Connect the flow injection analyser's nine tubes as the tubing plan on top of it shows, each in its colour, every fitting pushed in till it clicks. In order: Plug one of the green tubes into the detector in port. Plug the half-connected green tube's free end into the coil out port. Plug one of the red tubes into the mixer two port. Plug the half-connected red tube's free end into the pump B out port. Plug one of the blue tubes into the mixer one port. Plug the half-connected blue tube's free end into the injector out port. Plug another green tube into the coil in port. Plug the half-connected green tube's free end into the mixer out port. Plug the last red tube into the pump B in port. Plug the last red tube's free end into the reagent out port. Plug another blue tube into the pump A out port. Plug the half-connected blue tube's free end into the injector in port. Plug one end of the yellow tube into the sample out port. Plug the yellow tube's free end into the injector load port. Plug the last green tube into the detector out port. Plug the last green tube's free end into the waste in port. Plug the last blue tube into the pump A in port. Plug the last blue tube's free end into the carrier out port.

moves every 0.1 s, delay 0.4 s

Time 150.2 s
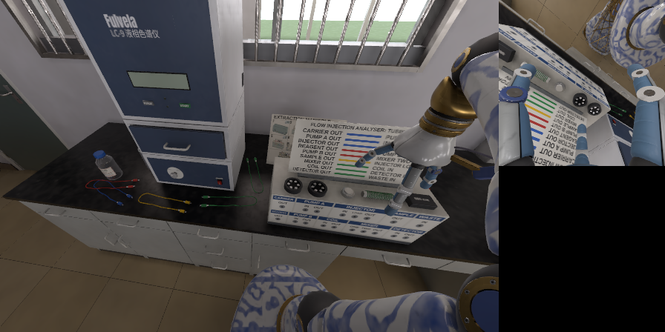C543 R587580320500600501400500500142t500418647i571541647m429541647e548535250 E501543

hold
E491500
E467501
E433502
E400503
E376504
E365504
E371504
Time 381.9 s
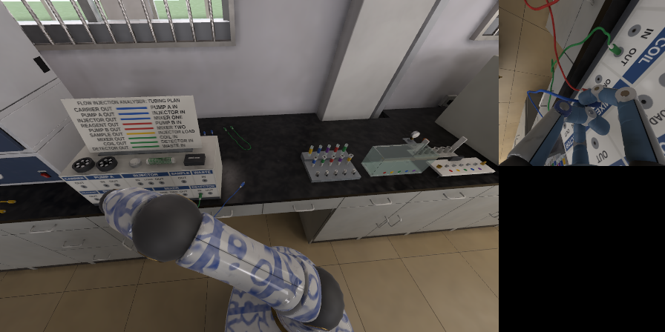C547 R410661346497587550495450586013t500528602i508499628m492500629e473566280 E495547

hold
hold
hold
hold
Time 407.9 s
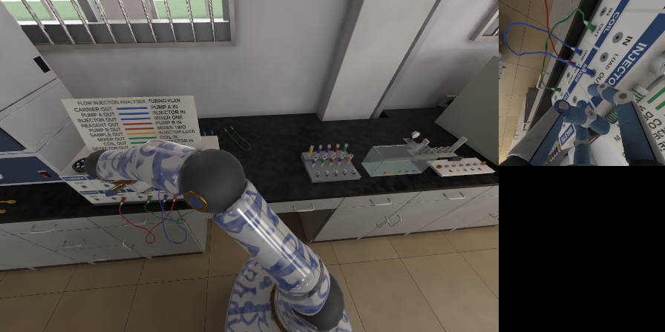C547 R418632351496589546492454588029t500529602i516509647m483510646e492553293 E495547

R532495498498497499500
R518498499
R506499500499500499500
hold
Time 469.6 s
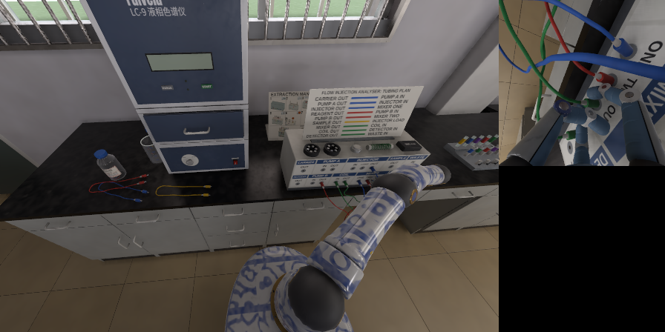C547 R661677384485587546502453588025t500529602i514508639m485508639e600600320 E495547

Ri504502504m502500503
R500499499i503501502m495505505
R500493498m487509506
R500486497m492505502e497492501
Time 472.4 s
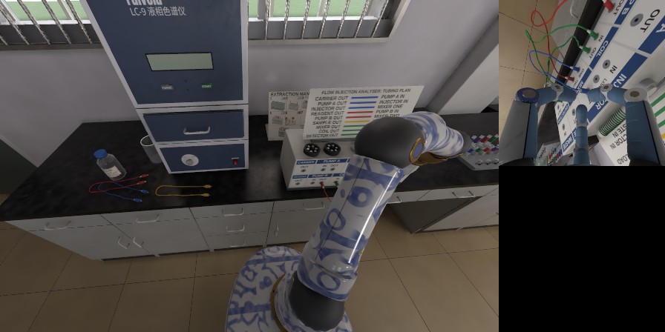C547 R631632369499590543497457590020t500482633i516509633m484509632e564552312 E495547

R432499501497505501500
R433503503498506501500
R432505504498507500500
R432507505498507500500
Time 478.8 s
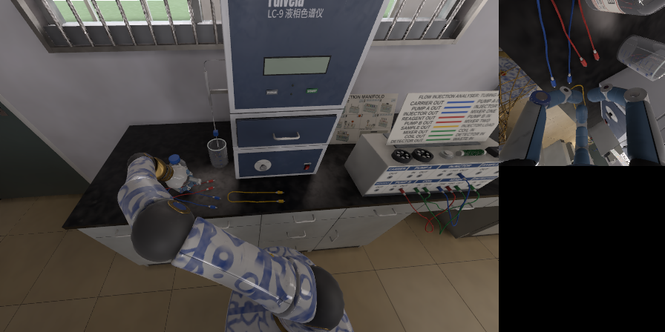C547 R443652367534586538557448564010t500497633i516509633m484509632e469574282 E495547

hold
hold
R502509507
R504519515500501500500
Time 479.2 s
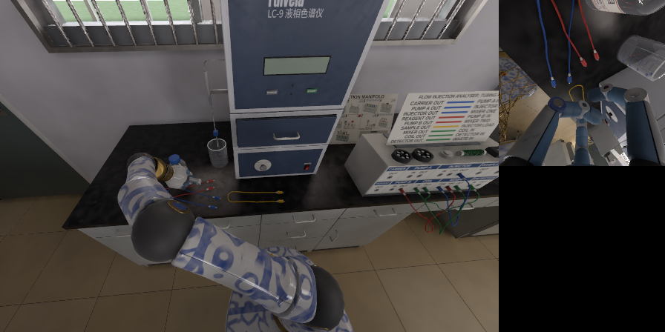C547 R443652367534586538557448564022t500521612i516509633m484509632e469574282 E495547

R505528523500502500500
R505532527500502500500
R506533527
R505531524500501501500
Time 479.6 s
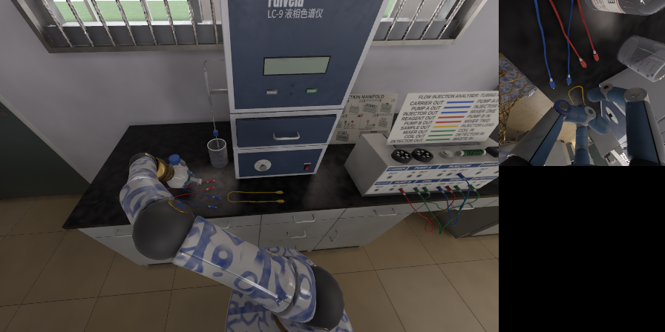C547 R443655369535586538557448564027t500528602i516509633m484509632e468575283 E495547

R503527519
R503522515t500500499
R502513508t500500498
R500505502
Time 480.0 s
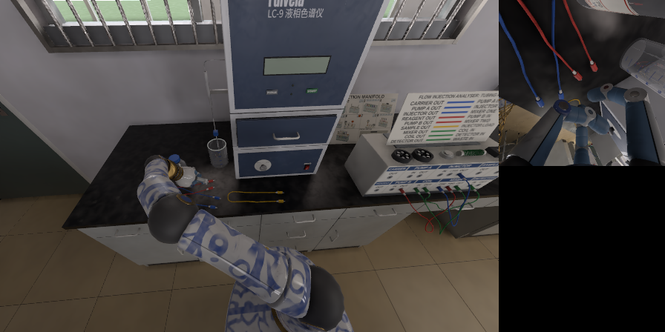C547 R445667379536586537559448562027t500528602i516509633m484509632e466585293 E495547

hold
Rt500500501
R501501500
R502507496t500500502
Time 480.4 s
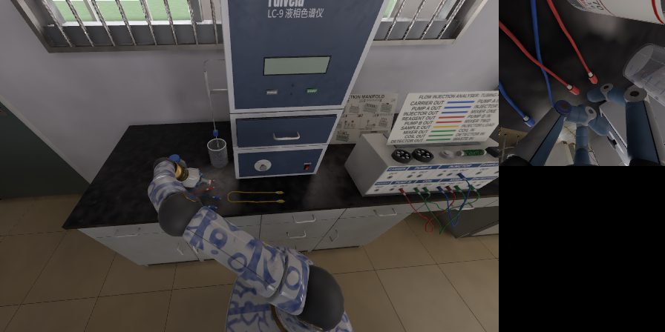C547 R446676385536586537559449562027t500528601i516509633m484509632e466593299 E495547

R504515493
R504520493
R503521494
R502518497t500500498
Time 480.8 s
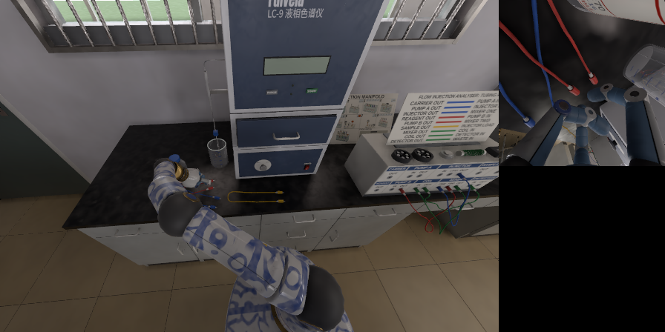C547 R446677385536586537560449562027t500528601i516509633m484509632e466593299 E495547

R501514499
R501507500
R500502500
hold
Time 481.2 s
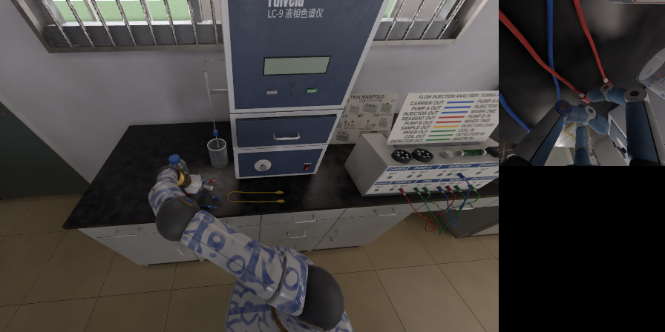C547 R447685382536586537559449562027t500528603i516509633m484509632e464595298 E495547

Rt500500501
Rt500500502
hold
Ri492495502m508496502
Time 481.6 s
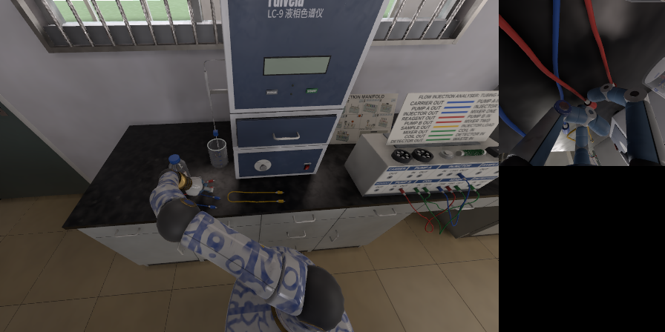C547 R447688382536586537559449562027t500528601i516509633m484509632e464597298 E495547

Ri490494499m510495499
Rt500500498i486492488m514492488
Ri486492488m514492488
Ri486494487m514494487
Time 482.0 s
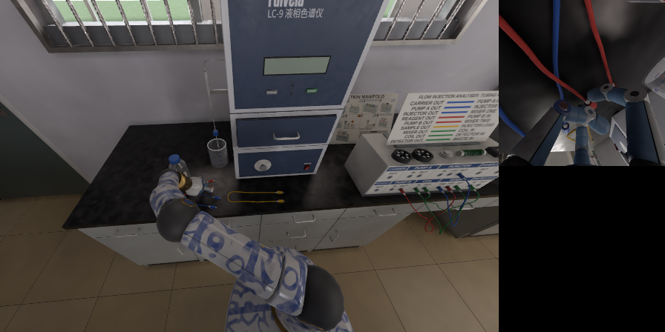C547 R447688382536586537559449562026t500528603i515509633m484509633e464597298 E495547

Ri485497487m515498487
Ri484499487m516500487
Rt500500501
Rt500500502i485500489
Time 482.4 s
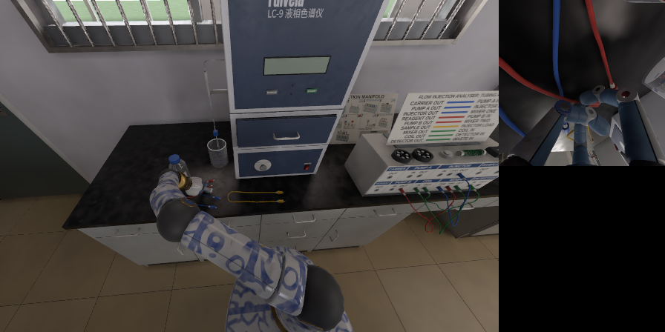C547 R447688382536586537559449562014t500528601i508500629m492500629e464597298 E495547

Rm516500489
hold
hold
R501487498
R501473496
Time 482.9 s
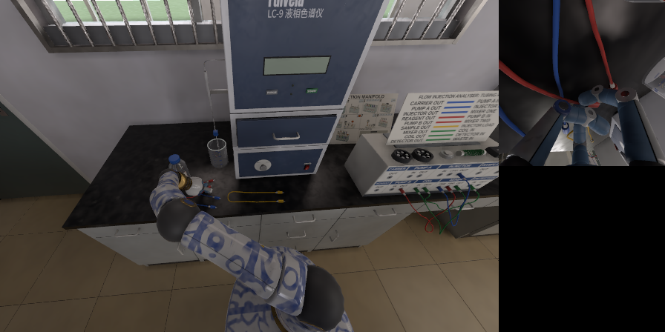C547 R447688382536586537559449562013t500528602i507500627m492500627e464597298 E495547

R501463496500497500500
R501458496500493500500
R503449496499489500500
R504442497499485500500
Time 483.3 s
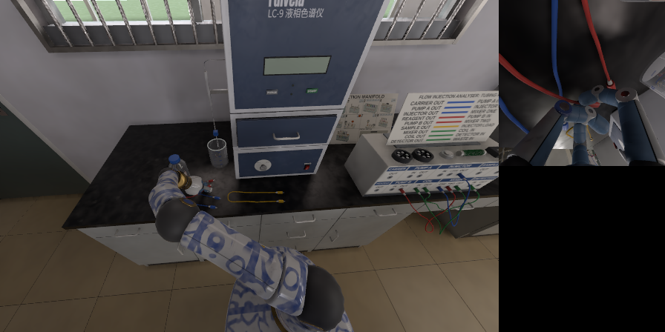C547 R448684381535586537559449562013t500528603i508500627m492500627e464596297 E495547

R505437498499483500500
R505436497499483500500
R503438497500483499500
R501440498502482499500
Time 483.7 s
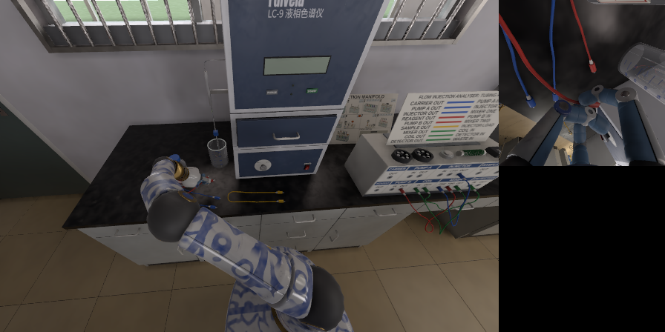C547 R448668380531586540553449568013t500528603i508500627m492500627e468581292 E495547

R500441499504482499500
R499443499505482499500
R497443499506481499500
R496444499506482500500
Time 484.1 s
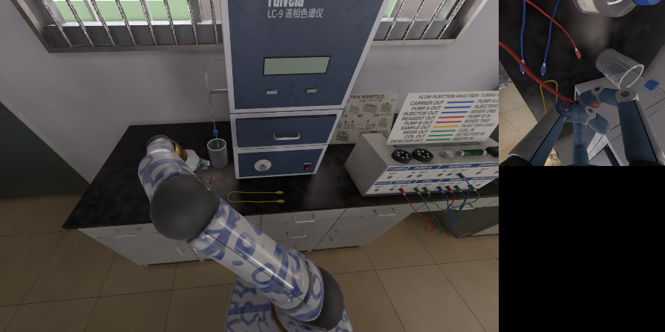C547 R450638379518586548531449580013t500528603i508500627m492500627e480561286 E495547

R496443499506482500500
R496444499506481499500
R497446500507482500500
R498451500506483500500
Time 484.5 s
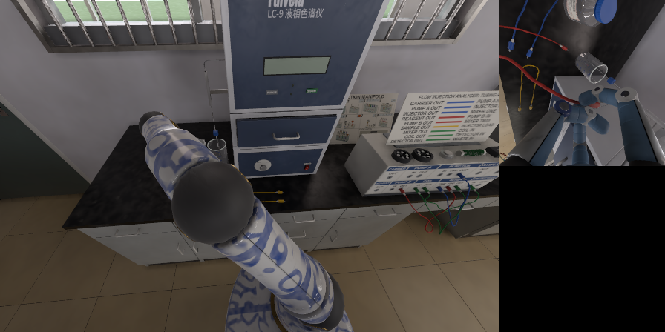C547 R449613379504582557508442581013t500528602i508500627m492500627e493548280 E495547

R497457501505484501500
R498463503505486501500
R498466503504486502500
R498467503504486502500
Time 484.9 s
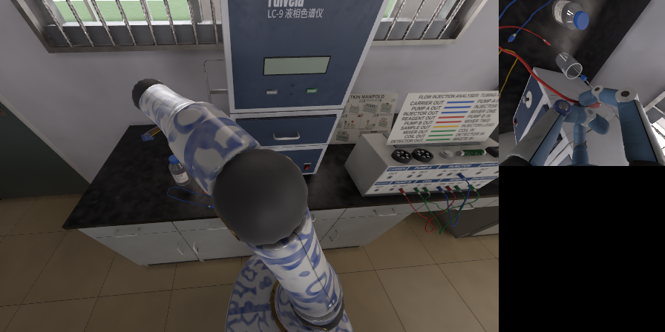C547 R447589379487576564487435575013t500528603i508500627m492500627e506541277 E495547

R499467504504486503500
R498467504504486503500
R499467504505487503500
R500467503505488503500
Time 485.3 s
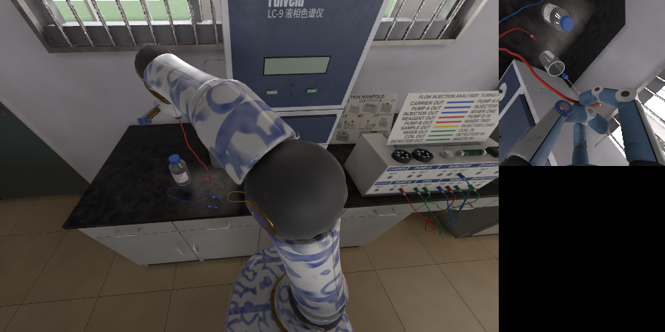C547 R445573379472571564472430566013t500528603i508500627m492500627e515538278 E495547

R502468501505491503500
R504468500504495503500
R506470499504498503500
R508473498504500503500
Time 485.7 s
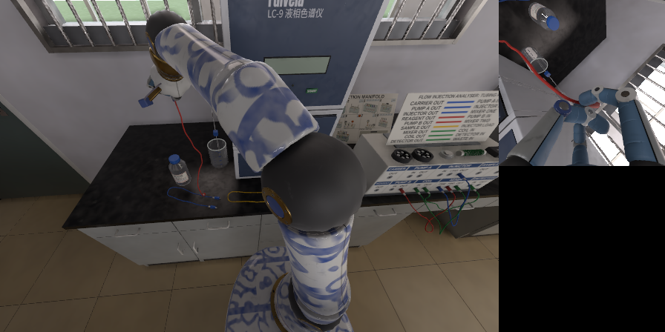C547 R444559381457566562463425554013t500528602i508500627m492500627e519537279 E495547

R513477498502502502500
R520481498500503501500
R531488500498506499500
R542494501496508498500
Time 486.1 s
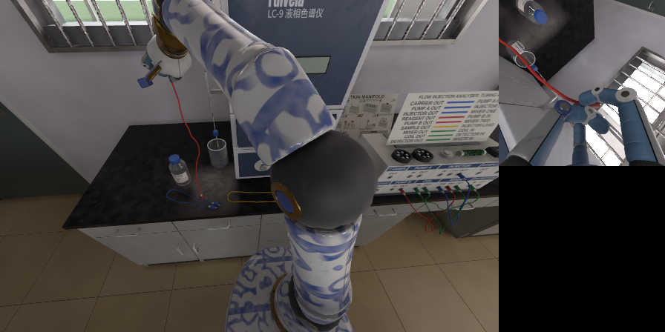C547 R446547381451561562462421548013t500528603i508500627m492500627e521536280 E495547

R548498501494509497500
R550500501493510496500
R550500501493510496500
R550500501493510496500
